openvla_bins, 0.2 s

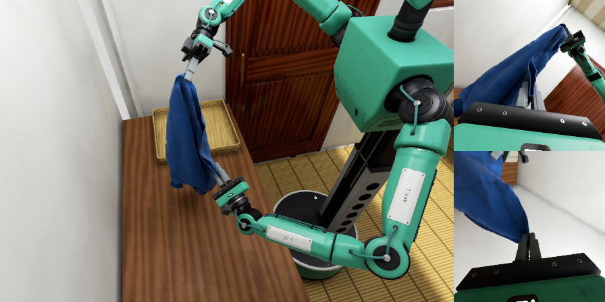R -117 -216 792, -28 92 -27, 51 -10 -86, 3. L -38 57 905, -54 -80 25, 78 -59 -22, 7. Base. Camera 1944, 1 -67 -75

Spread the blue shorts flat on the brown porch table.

127 129 132 116 147 127 8 131 131 120 117 128 129 13 128 128 128
